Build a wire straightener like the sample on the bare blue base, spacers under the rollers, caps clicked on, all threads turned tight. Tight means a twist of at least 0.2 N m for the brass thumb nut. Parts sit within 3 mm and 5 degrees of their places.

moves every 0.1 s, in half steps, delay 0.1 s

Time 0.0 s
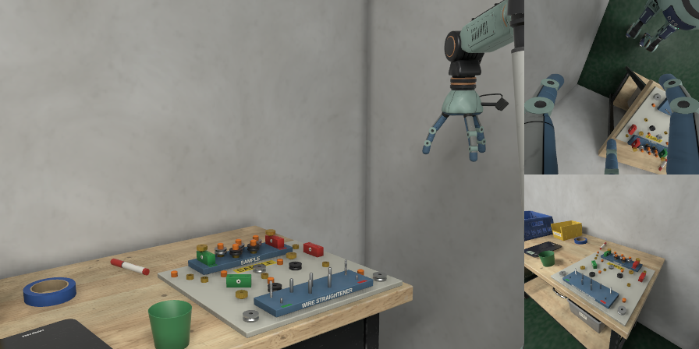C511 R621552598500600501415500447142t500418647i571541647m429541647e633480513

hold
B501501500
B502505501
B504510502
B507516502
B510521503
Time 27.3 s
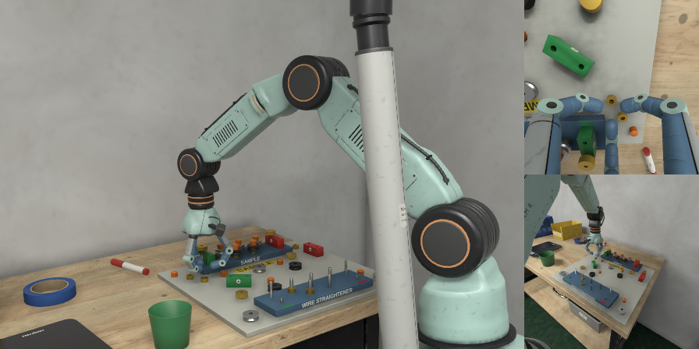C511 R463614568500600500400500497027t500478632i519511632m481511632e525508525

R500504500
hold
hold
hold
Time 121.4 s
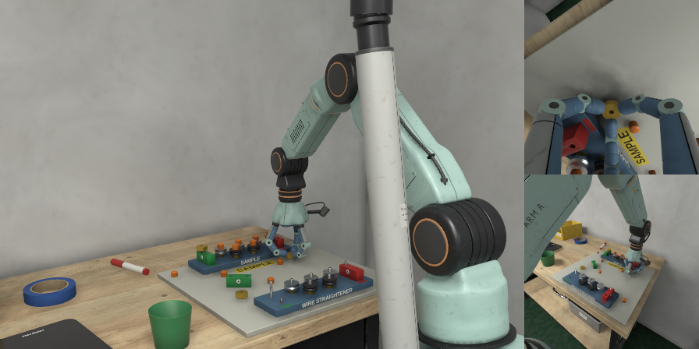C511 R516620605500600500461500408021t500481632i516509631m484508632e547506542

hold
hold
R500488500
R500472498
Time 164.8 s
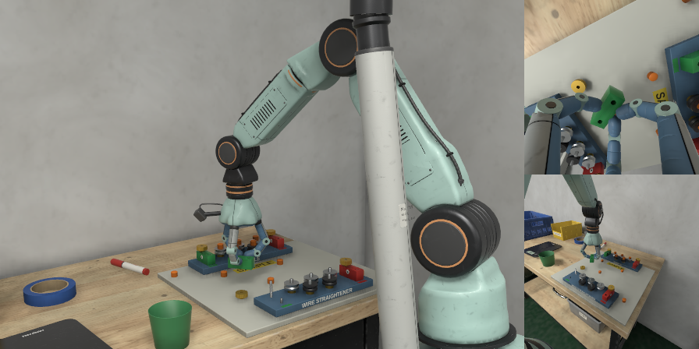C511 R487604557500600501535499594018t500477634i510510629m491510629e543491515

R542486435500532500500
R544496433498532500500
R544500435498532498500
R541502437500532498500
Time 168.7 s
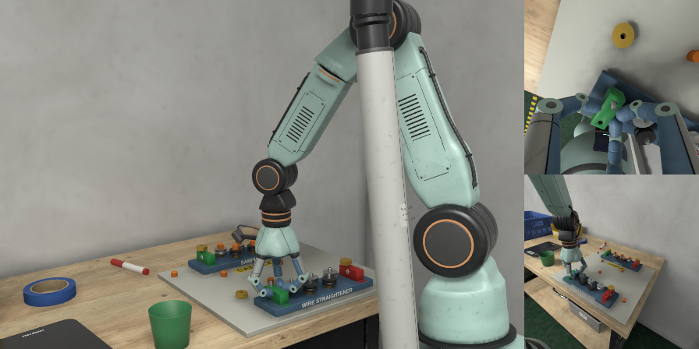C511 R505614529501600501583499556017t500478633i508511628m492511628e553484504

Rt500508497i498496498m502496498
Rt500499500i499500500m501500500
Rt500498500i502501500m498501500
Rt500496499i504502500m496502500
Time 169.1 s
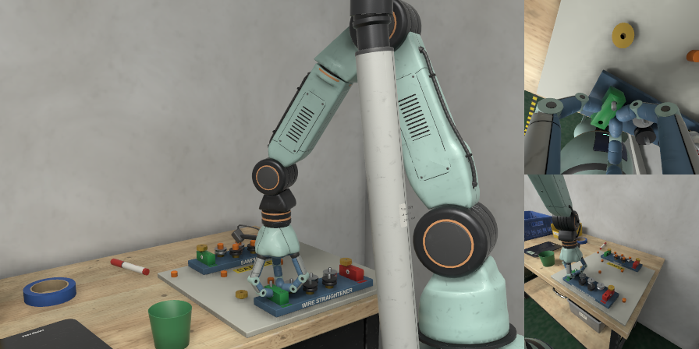C511 R505614529501600501583499556018t500477633i508512628m492511628e553484504

Rt500491499i513505501m487505501
Rt500490500i515504503m484504503
Rt500496500i513502503m487502503
Rt500501500i508500503m492500503
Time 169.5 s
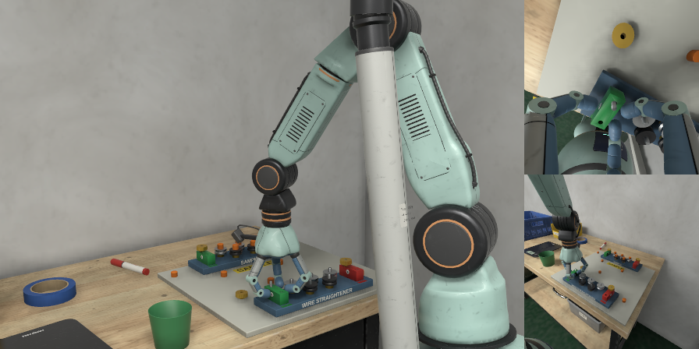C511 R505614529500600501583499556035t500469633i517515629m482515629e553484504

R500492500
R500478502498500500500
R488462508498496500500t500503500i498498501m503498501
R471448521500488500500
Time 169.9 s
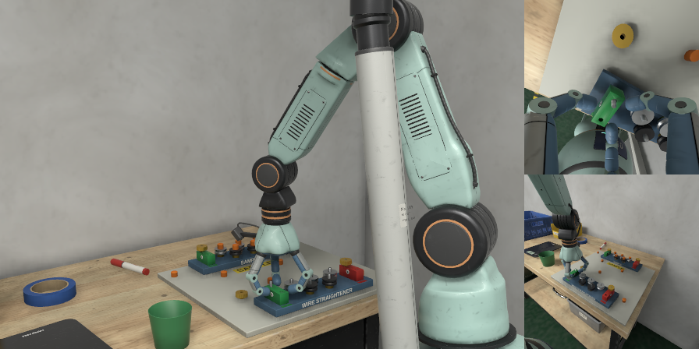C511 R505612530501600500583500556043t500470633i525515632m475515632e555483503

R450456535500480500500i500499500m500499500
R431480547498472500500t500505498i496498498m504498498
R427510549498466500500t500500499i499500500m501500500
R439538541500466502500t500503499i495497498m505497498
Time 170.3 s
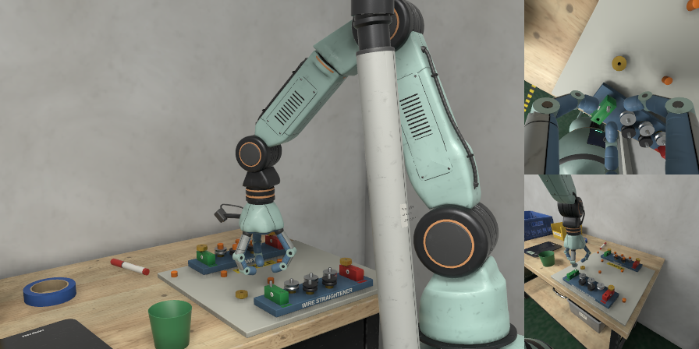C511 R495603536501600499574500568038t500473632i523513632m477513632e552484505

R462548525502470502500t500504498i492495496m508495496
R484542511502476502500t500501501i499499500m501499500
R495530505500484500500i503502502m497502502
R498518502500494500500
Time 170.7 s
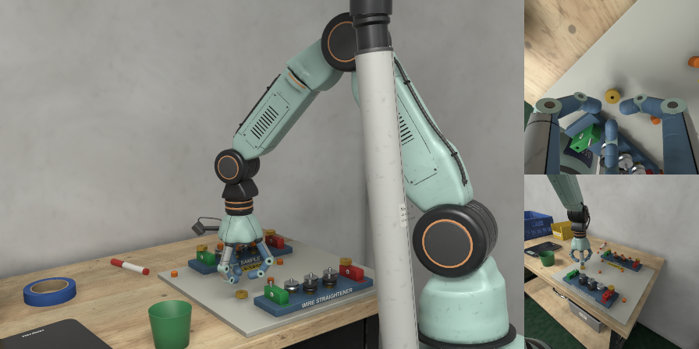C511 R486612542500600499557500582026t500477631i517510629m483510630e541490511

R500510500
Rt500499500
hold
Rm499500500
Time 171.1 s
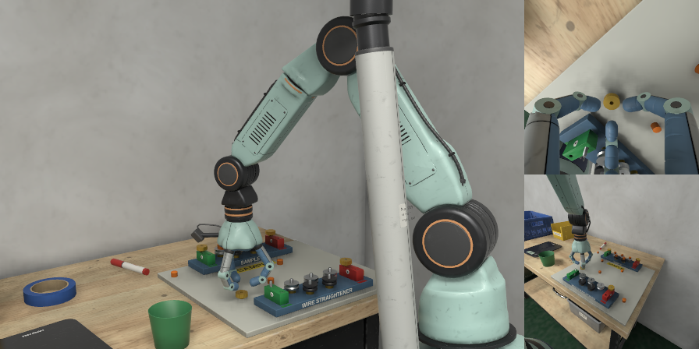C511 R486615543501600499554500584035t500475633i522513632m478513633e540492512

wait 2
R498508500
R498514500502498500500
R498518502
R498516500
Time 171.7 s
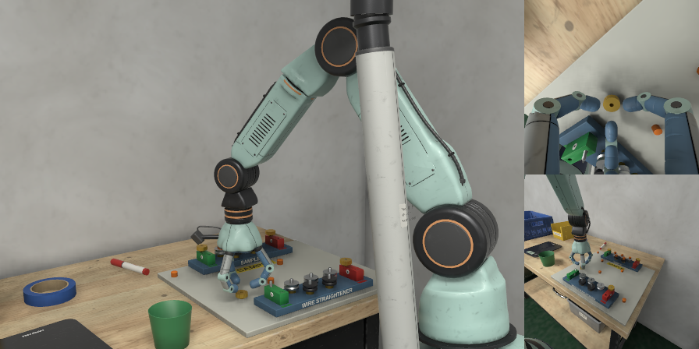C511 R486616543500600500554500584036t500474632i522513632m478513633e539492513

R500512500
R500510500
R500508500
R500506500
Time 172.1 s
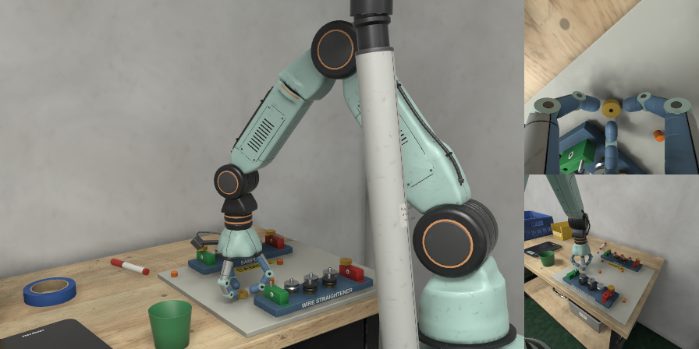C511 R486619543500600500554500584036t500474632i522513632m478513633e537493514

hold
hold
Rt500505500i496497500m504498500
hold
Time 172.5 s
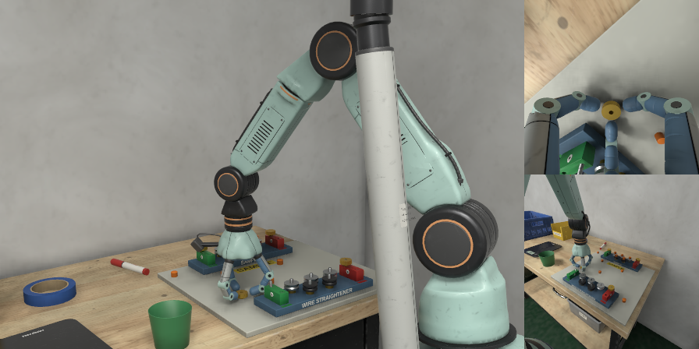C511 R486620543500600500554500584035t500474632i522513632m478513633e537494514

Rt500505500m504498500
Rt500503500i496498500m505498500
Rt500503500i496498500m504498500
Rt500503500i496498500m504497500
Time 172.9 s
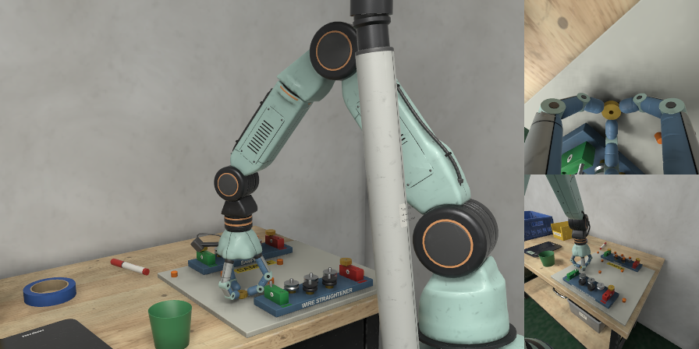C511 R486620543500600500554500584025t500480633i517510633m482510633e537494514

Rt500499500i499500500m501499500
Rt500502498i495498497m505497496
Rt500506496i491495494m510494493
Rt500509495i488493491m513493491
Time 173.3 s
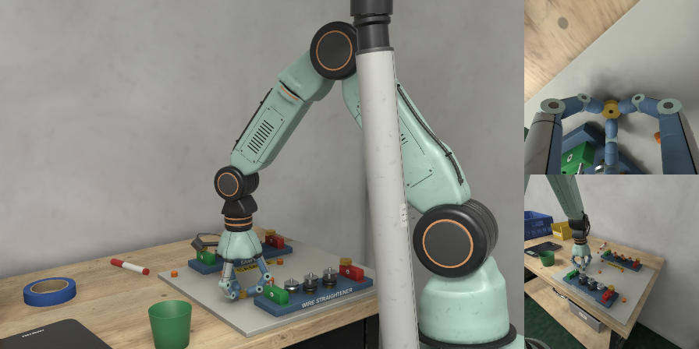C511 R486620543500600500554500584022t500480632i516509632m484509633e537494514

Rt500505497i492496495m508496495
hold
Ri493495495
hold
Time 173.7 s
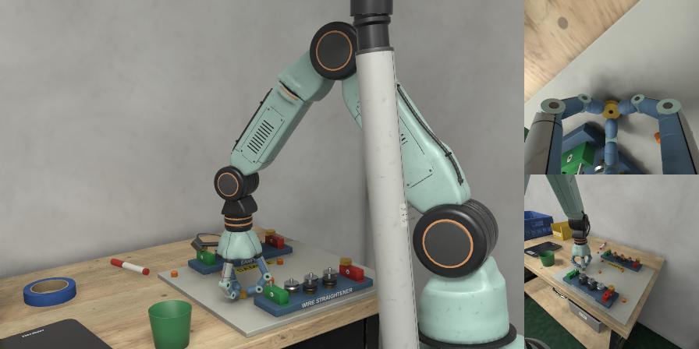C511 R486620543500600500554500584021t500481632i515509632m484509632e537494514

hold
R500490500500498502500
R500476500500496502500
R505450497500492500500
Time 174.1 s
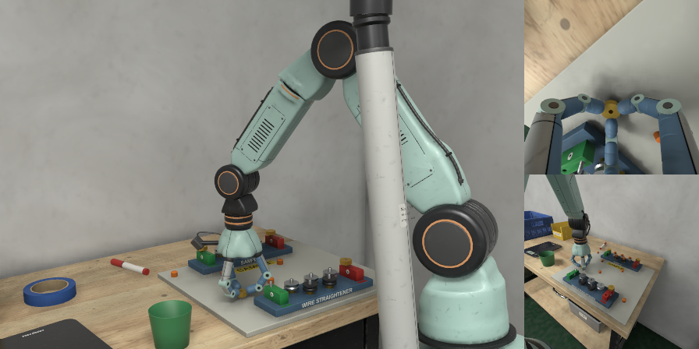C511 R486618543500600500553500585021t500481632i515509632m484509632e538493514

R512428492500490500500
R528428481500490500500
R545442470498490500500t500506497m509496495
R554466464498488500500t500507496i491494493m510495493
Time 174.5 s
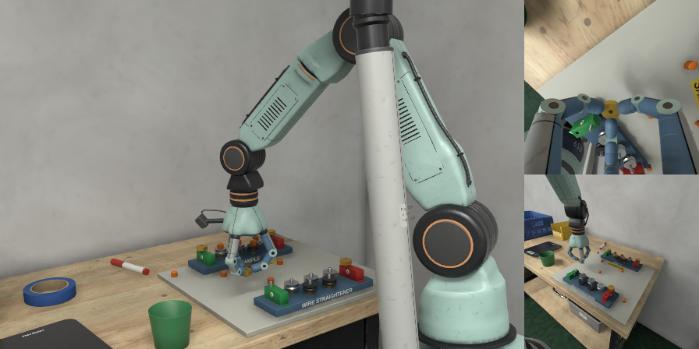C511 R490605540499600500547500588021t500481632i515509632m484509632e547487508

R556492464500490498500i490493493m511494493
R545506470500492498500i491494493m510495493
R528510481500494500500t500505497i493495495m508496495
R516510491498496500500
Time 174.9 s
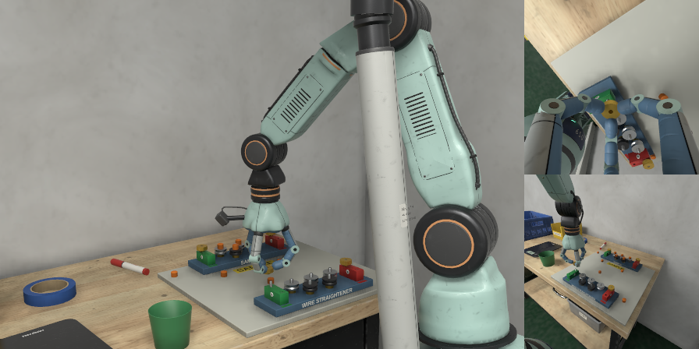C511 R500603533499600500540500592021t500481632i515509632m484509632e557482502

R507508495
hold
R500502500
hold
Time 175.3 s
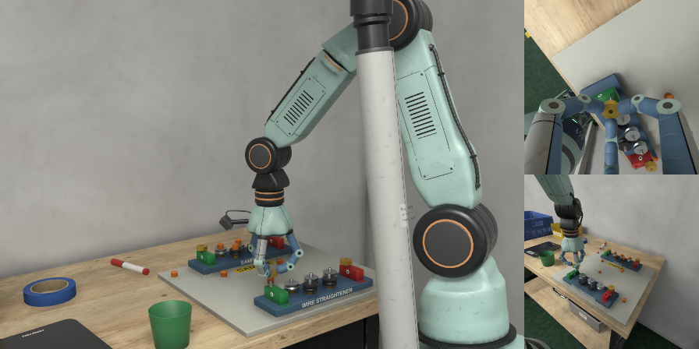C511 R502604532500600499539501592021t500481632i515509632m484509632e557482502

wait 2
R500502500
R500506500
R502508502
R502508502
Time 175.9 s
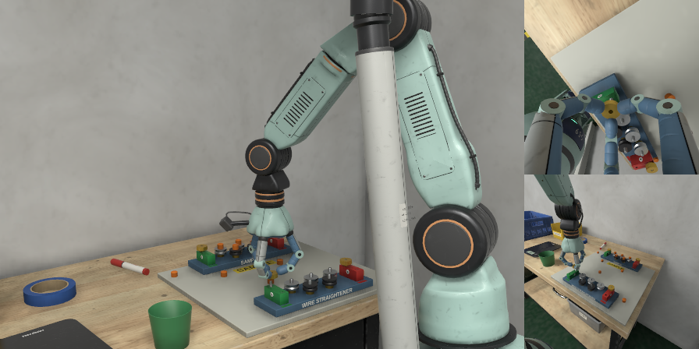C511 R502605532500600499539501592021t500481632i515509632m484509632e557482502

R500508500
R500508498
R500508500
R500510500t500506497i493494495m509496495
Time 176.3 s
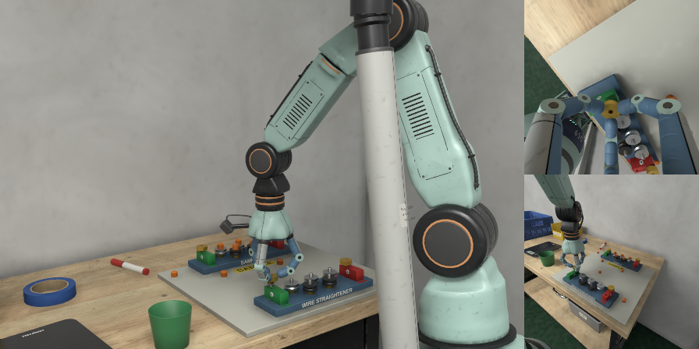C511 R502607532500600499539501592021t500481632i515509632m484509632e556483503

R502512500t500507496i491493494m510496494
R502510500t500505497i493494495m508496495
R502508500t500507496
R500500500i491494494m509496496
Rt500508495i490494493m509496495
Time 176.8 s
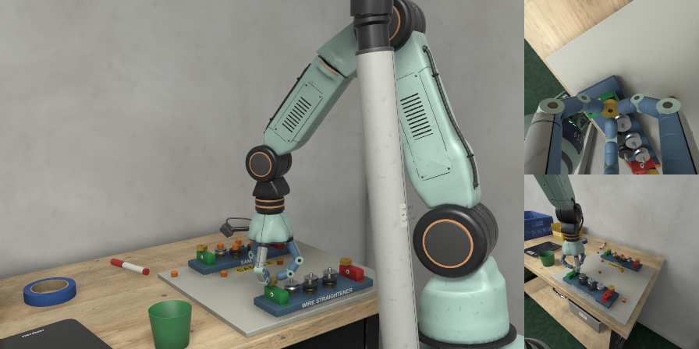C511 R502608532500600499539501592021t500480632i516508632m485508631e555483504

hold
Rt500508495
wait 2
R502500500502522500500t500507497i492495495m507497497
R502500500502546500500t500507496
R502500500500568500500i491494494
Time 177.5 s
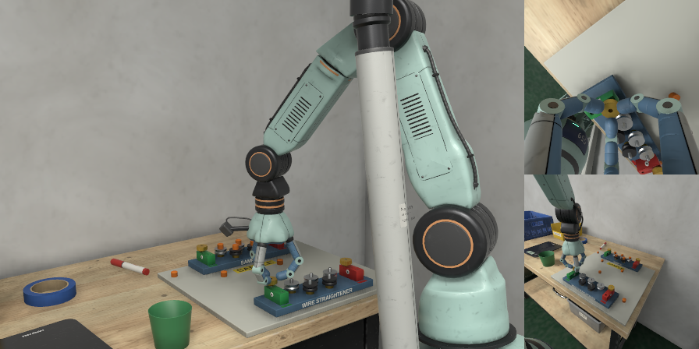C511 R502608532500600500549500587021t500480632i516508632m485509632e555483503

R500500500500586500500t500508495i490493492m509495495
R500500500500594500500t500509494i488493491m510495494
R500500500500594500500t500510494m511494494
R500500500500594500500
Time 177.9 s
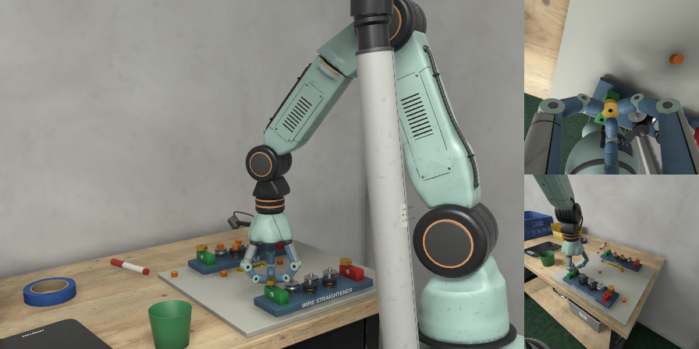C511 R502608532500600500591500541021t500480632i516508632m485508632e555483503

R500500500500594500500i488492491
R500500500500576500500
R500500502500556500500
R500500502500532500500t500508494i491493492m509496495
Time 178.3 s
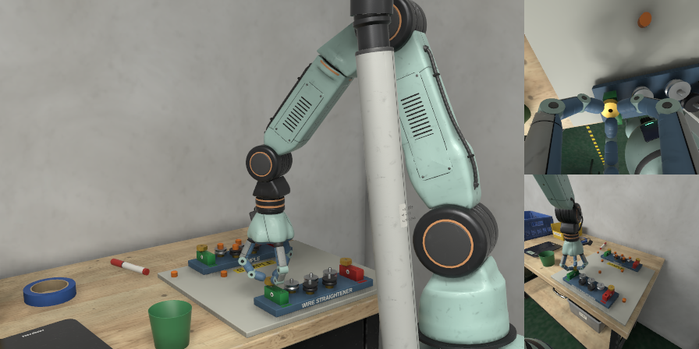C511 R502608532500600499598500481021t500480632i515508632m484508632e555483503

Rt500507495i492494493m508496496
Rt500508495i491493492m509496495
Rt500509494i490492491m511495494
Rt500507495i491493493m509496495
Rt500503499i497498498m503498499
R500502502502496500500t500499500i501501500m499500500
R500502502502490500500t500496500i503502500m497502500
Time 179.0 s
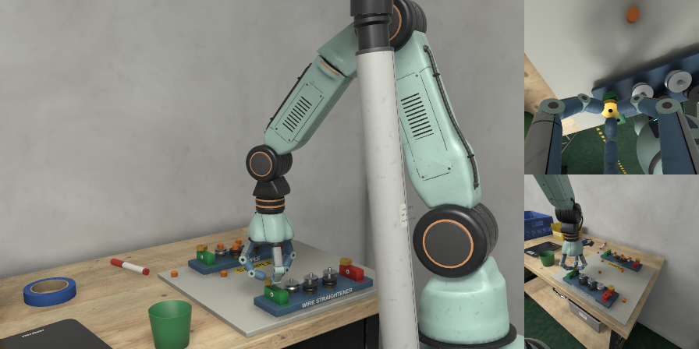C511 R502608532500600499596500471021t500480632i515508632m484508632e555483503

R500502502500482500500t500495500i505502500m496503500
R498502502500466500500i504502500
R498502500500448500500i503502500m497502500
R500502500500424500500i502502500
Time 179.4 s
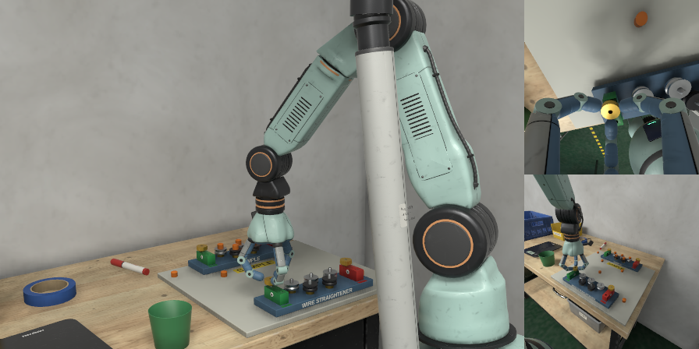C511 R502608532499600500599501485029t500476632i519510632m481510632e555483503

R500502500500406500500
R500502500500400500500t500501500
R498502500500398500500
R498502502500396500500
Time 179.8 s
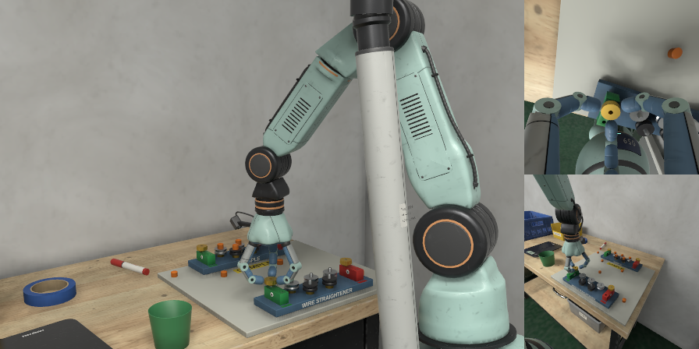C511 R502609532500600500588500548032t500475632i521512632m479511632e554483504

R500502502500396500500
R500500500500396502500
R500500500500398502500
R500500500500396500500
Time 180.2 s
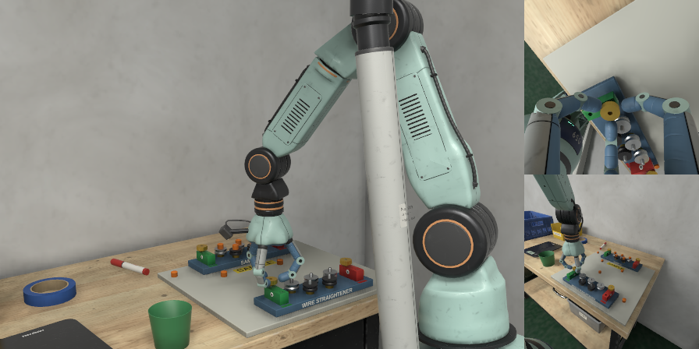C511 R502609532500600500529500596032t500476632i521512632m479511632e554483504

R500500500500396500500
R500500500500396500500
R500500500500396500500
R500500500500396500500
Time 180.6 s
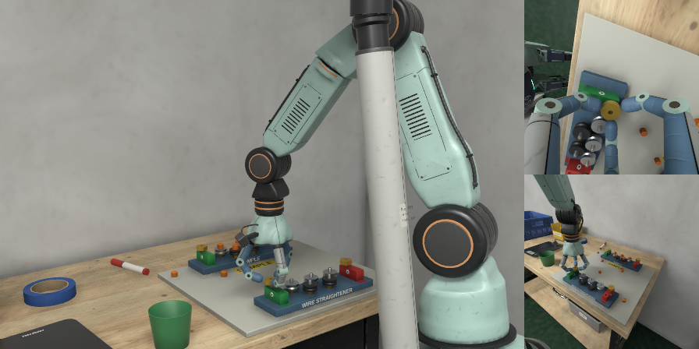C511 R502609532500600500454500589032t500476632i521512632m479511632e554483504

R500500500500396500500
R500500500500396500500
R500500500500398500500
R500500500500398500500
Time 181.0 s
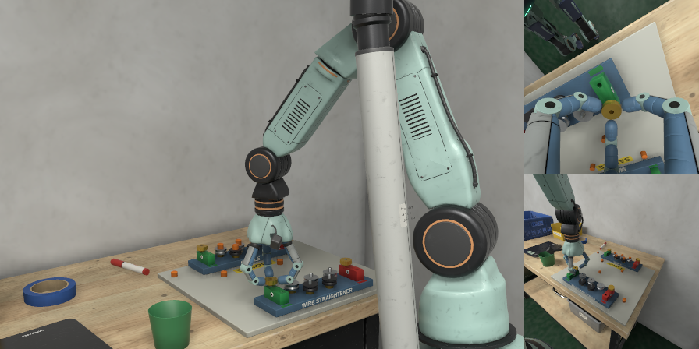C511 R502609532500600500405500531032t500476632i521512632m479511632e554483504

R500500500500396500500
R500500500500396500500
R500500500500398500500
R500500500500396500500
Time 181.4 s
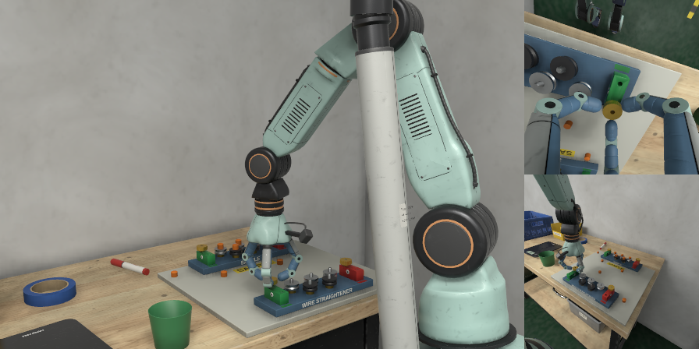C511 R502609532500600500411500455032t500476632i521512632m479511632e554483504

R500500500500396500500
R500500500500396500500
R500500500500396500500
R500500500500398500500
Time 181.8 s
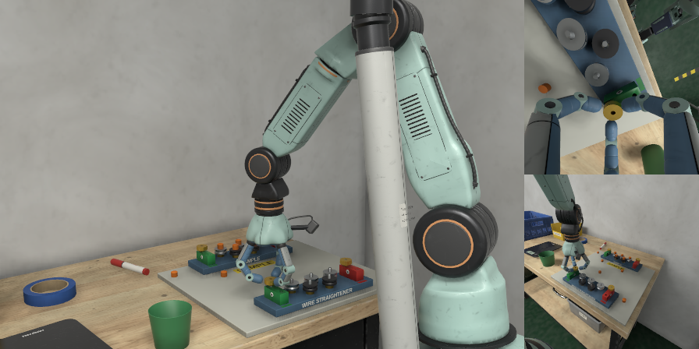C511 R502609532500600500468500405032t500476632i521512632m479511632e554483504

R500500500500400500500
R500500500500414502500
R500500500500440502500t500505500i496498500m504498500
R500500500500468500500
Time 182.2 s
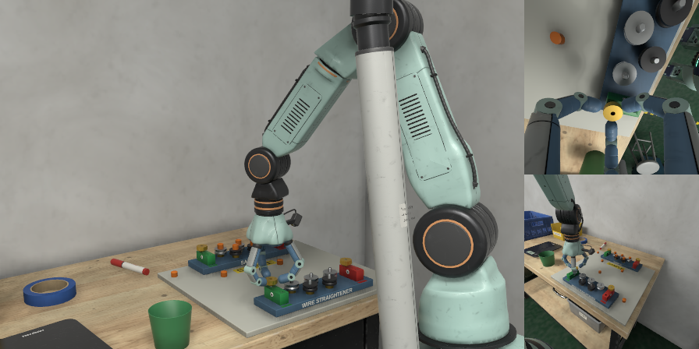C511 R502609532500600500538500408032t500476632i521512632m479511632e554483504

hold
Rt500503500i496498500m500501500
R500500500500508500500t500503500i500501500m499501500
R500500500500528500500t500499500i499500500m501500500
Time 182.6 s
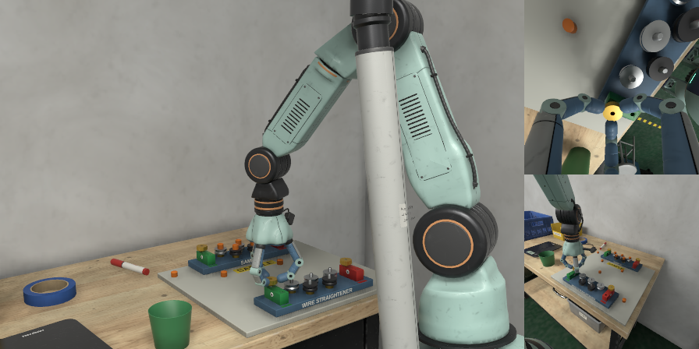C511 R502609532500600500551500414025t500481632i518510633m482510632e554483504

R500500500500550500500t500502498i494497497m507496497
R500502500500574500500t500505496i489494493m510494494
R500500500500594500500t500504497i491495494m508495495
R500500500500602500500t500505497i491496494m508495495
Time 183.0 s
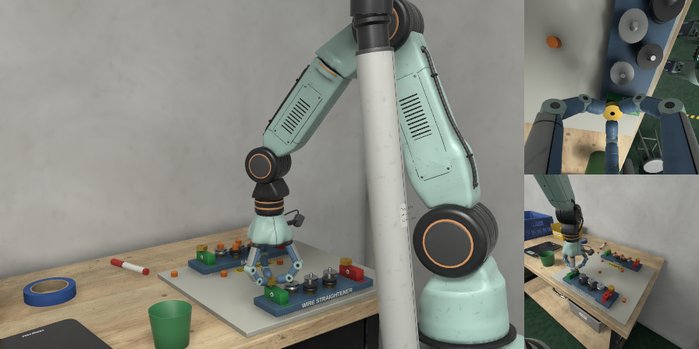C511 R502609532500600500518500402022t500482632i517509632m483510632e554483504

R500500502500604498500t500505497i490496494m509494494
R498500502500604498500t500506496i488495493m511493493
R498500502500604500500t500507496i487494492m512492492
R498500502500604500500
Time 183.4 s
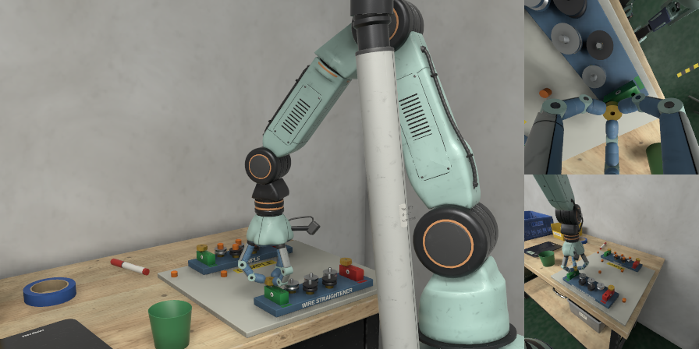C511 R502609532500600500444500417021t500483631i517508632m484510631e554483504

R498500502500604500500m511493493
R498500502500606500500
R498500502500604500500i486495492
R498500502500606500500
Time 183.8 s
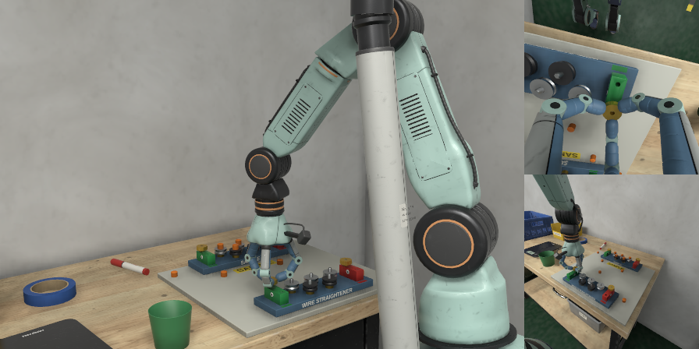C511 R502609532500600500402500481021t500482631i517508632m484510631e554483504

R497500504500604500500
R497500504500604500500
R497500504500604500500
R499500504500604500500
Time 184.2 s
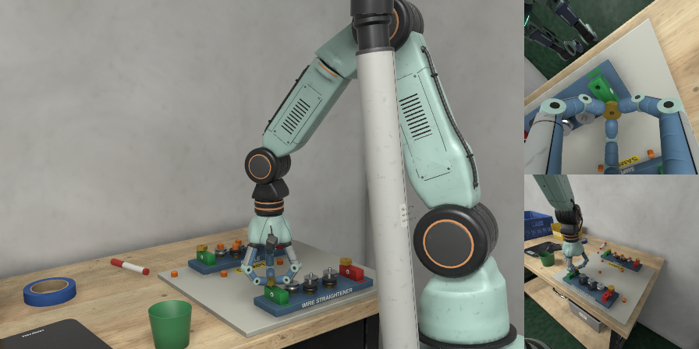C511 R502609532500600500417500556021t500482631i517508632m484509632e554483504

R499500504500604500500
R499500504500604500500
R499500504500604500500
R499500504500604500500
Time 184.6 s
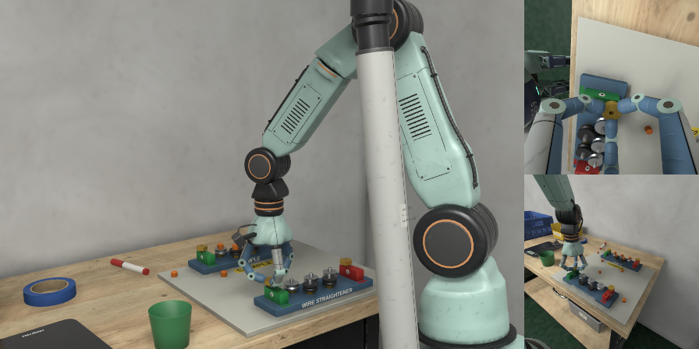C511 R502609532500600500481500598021t500482632i517508632m484509632e554483504

R499500504500604500500
R499500504502604500500
R500500502502606500500
R500502502500606500500
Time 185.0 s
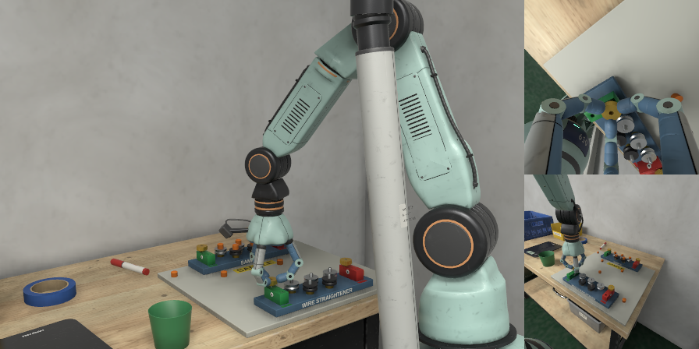C511 R502609532500600500555500584021t500481632i516508632m483508632e554483504

R499502504500602500500
R500500502500602500500
R500500502500602500500i488496493m512494492
R500502502500586500500
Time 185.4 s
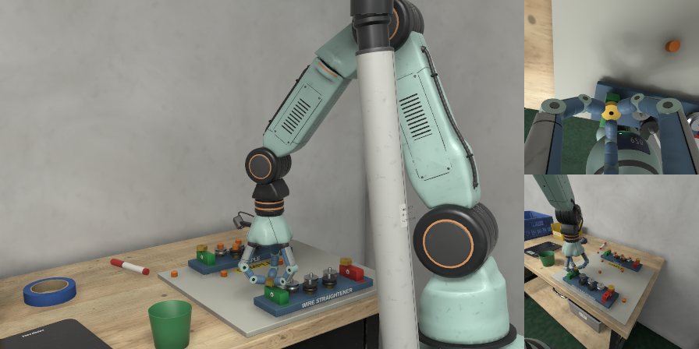C511 R502609532499600500598501520021t500482632i516508632m483509632e554483504

R500502502500562498500
R500500502500534498500
R500500502500512500500
hold
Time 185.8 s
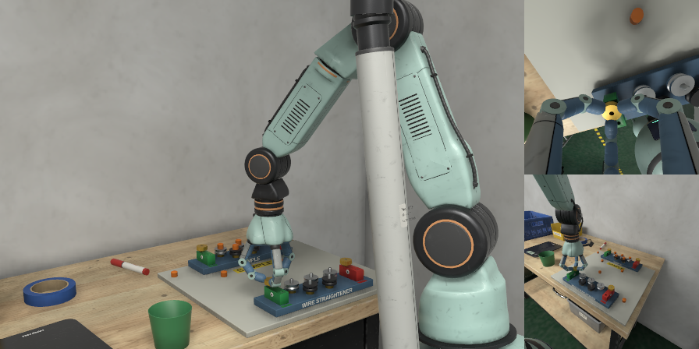C511 R502609532500600500596500473021t500482632i516508632m483509632e554483504

hold
Rt500504497i494498496m507496496
R500502502500496500500t500500499i499500500m501500500
R500502502500490500500t500498500i502501500m498501500
R500500502500482500500t500495500i503502500m497502500
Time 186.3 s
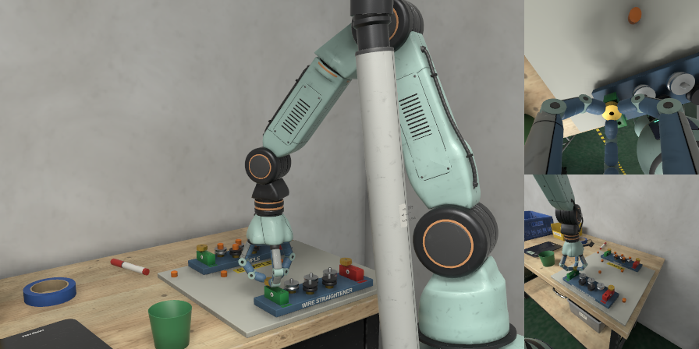C511 R502609532500600500596500472022t500482631i516509632m483509632e554483504

R500500500500466500500i503502500m497502500
R500500500500448500500t500497500
R500500500500426500500m499501500
R500500500500406500500t500499501i501501500
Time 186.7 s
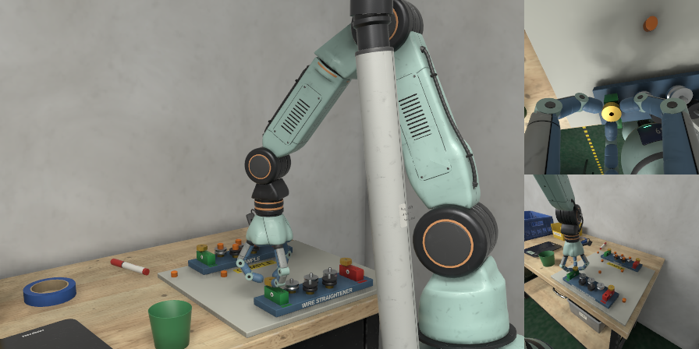C511 R502609532500600500600500497030t500477631i519511632m479511632e554483504

R500500500500400500500i501501500
R500500500500398500500
R500500500500396500500
R500500500500396500500
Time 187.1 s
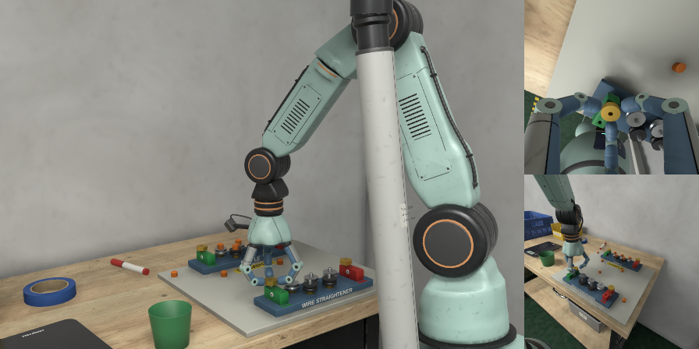C511 R501609532500600500577500564032t500476632i520512633m479512632e554483504

R500500500498396500500
R500500500498396500500
R500500500500396502500
R500500500500398502500
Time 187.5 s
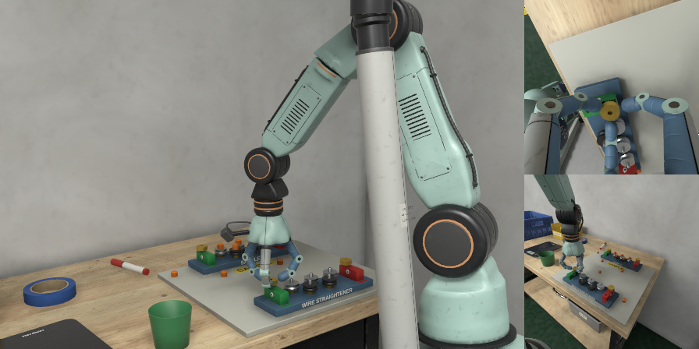C511 R501609532500600500509500600032t500476632i521512633m479512632e554483504

R500500500500396500500
R500500500500396500500
R500500500500398500500
R500500500500396500500
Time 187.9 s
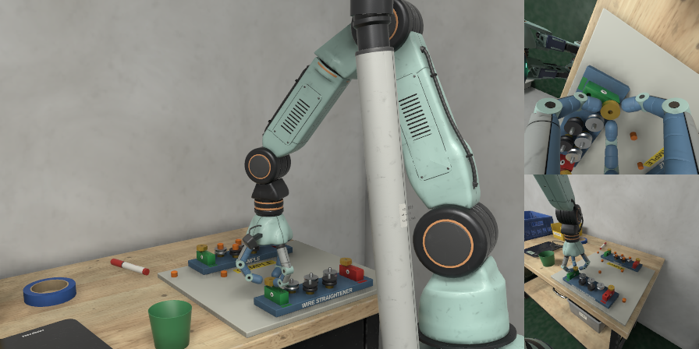C511 R501609532500600500437500578032t500476632i521512633m479512632e554483504

R500500500500394500500
R500500500500396500500
R500500500500398500500
R500500500500396500500
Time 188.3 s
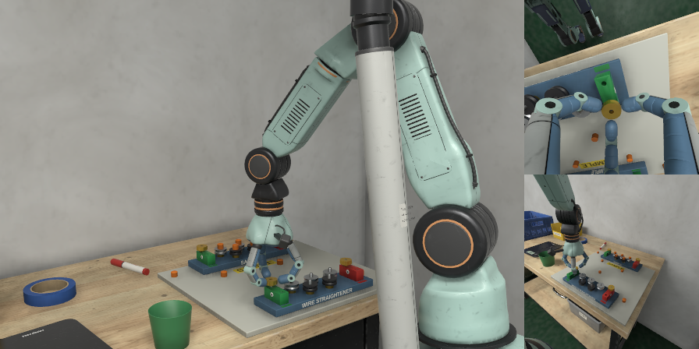C511 R502609532500600500401500512032t500476632i521512633m479512632e554483504

R500500500500396500500
R500500500500394500500
R500500500500398500500
R500500500500396500500
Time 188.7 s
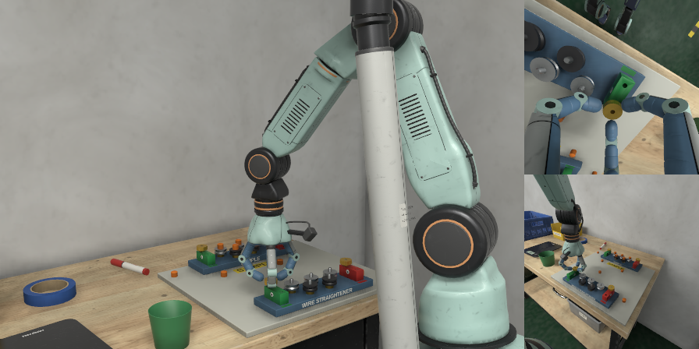C511 R502609532500600500421500438032t500476632i521512633m479512632e554483504

R500500500500396500500
R500500500500396500500
R500500500500394502500
R500500500500400502500
